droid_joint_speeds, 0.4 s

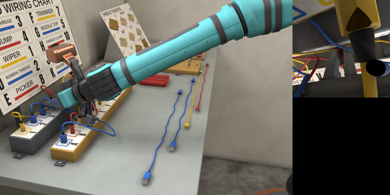R joints -17 9 108 -83 23 95, 878 157 72, 88 -14 -45, 15 99 1, 11. Base. Camera 359 843 455, 28 -87 -41, -95 -31 0

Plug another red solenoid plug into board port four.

[0.00, 0.01, 0.02, -0.07, 0.00, 0.07, 1.00, 0.000, 0.000, 0.000]
